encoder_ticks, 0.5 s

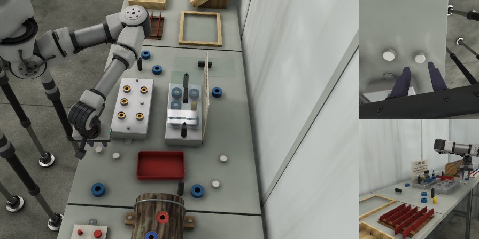R joints -45 100 98 142 84 90 -26, 490 -76 51, -9 23 -97, -94 -34 0, 36. Torso joints 630. Base. Camera 926 -575 968, -18 60 -78, 94 33 4
1541,3182,3164,3667,3001,3075,1748,36,630,0,0,2048

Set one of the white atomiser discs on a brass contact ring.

1555,3175,3182,3665,3017,3069,1737,36,630,0,0,2048
